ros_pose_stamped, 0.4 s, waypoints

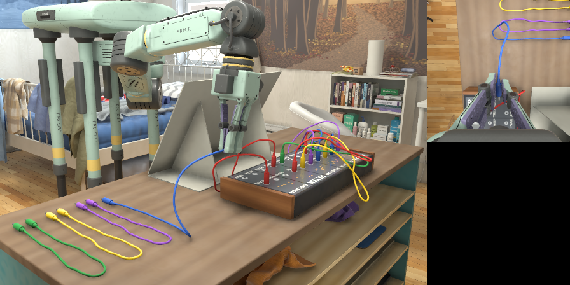R 814 -275 156, 0 -17 -98, -100 0 0, 11. Base. Camera 1338 -927 368, -64 73 -24, 76 65 0
pose: {position: {x: 0.8143, y: -0.2751, z: 0.1561}, orientation: {x: 0.704, y: -0.705, z: 0.061, w: 0.062}}
gripper: {position: 0.0111}
base: {forward: 0.0000, left: 0.0000, turn_left: 0.000}

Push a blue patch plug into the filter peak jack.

pose: {position: {x: 0.8165, y: -0.2733, z: 0.1521}, orientation: {x: 0.706, y: -0.702, z: 0.062, w: 0.062}}
gripper: {position: 0.0103}
base: {forward: -0.0001, left: 0.0002, turn_left: 0.000}
